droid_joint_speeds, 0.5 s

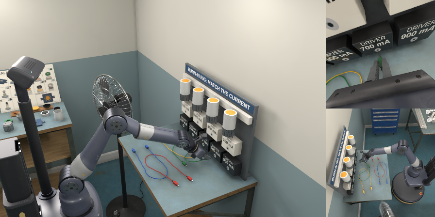R joints 12 43 67 18 27 -25, 736 -111 932, 70 0 -71, 0 -100 0, 12. Torso joints 394. Base. Camera -15 -1159 1901, 38 80 -47, 90 -43 -1

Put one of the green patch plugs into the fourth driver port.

[-0.02, 0.06, -0.08, 0.01, -0.02, 0.01, 1.00, 0.000, 0.000, 0.000, 0.000]
